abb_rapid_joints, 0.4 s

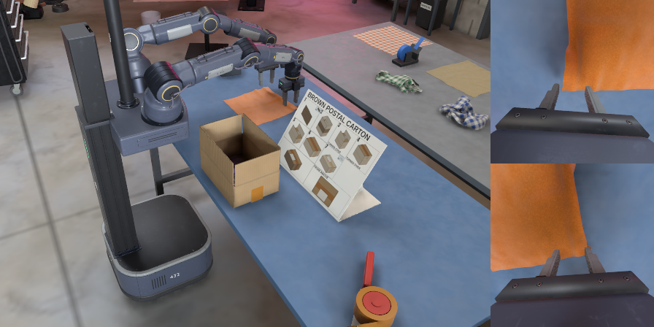R joints -5 87 7 27 -29 70 -74, 683 -94 42, 1 0 -100, 100 1 1, 48. L joints -11 85 -25 31 6 66 -84, 682 122 43, 1 0 -100, -100 0 -1, 50. Torso joints 590. Base. Camera -368 -1591 1083, 38 69 -61, 88 -47 1
T_ROB_R: MoveAbsJ [-5.3,86.6,7.0,27.4,-28.8,70.1,-73.7], vmax, fine, tool0;
T_ROB_R: g_MoveTo 48.3;
T_ROB_L: MoveAbsJ [-10.9,85.2,-25.1,31.2,5.7,66.5,-84.4], vmax, fine, tool0;
T_ROB_L: g_MoveTo 50.3;
Set_torso [589.6];
Set_base [0.0,0.0,0.0];

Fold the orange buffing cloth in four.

T_ROB_R: MoveAbsJ [-5.2,85.3,6.9,30.1,-28.9,69.0,-73.3], vmax, fine, tool0;
T_ROB_L: MoveAbsJ [-11.7,84.0,-25.1,34.1,5.7,65.2,-84.0], vmax, fine, tool0;
Set_base [-0.1,0.0,0.0];
